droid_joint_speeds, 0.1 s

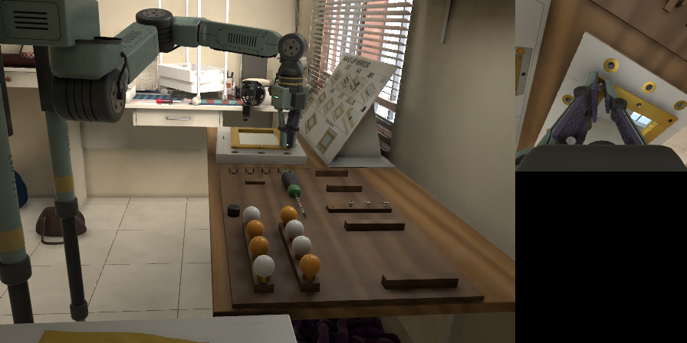R joints -83 108 92 101 72 85 -137, 657 261 55, 0 0 -100, -87 -50 0, 7. Torso joints 590. Base. Camera 492 -881 366, 7 94 -33, 100 -6 5

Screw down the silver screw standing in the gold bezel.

[0.00, -0.17, -0.13, -0.01, 0.14, 0.16, 2.20, 1.00, 0.000, 0.000, 0.000, 0.00]
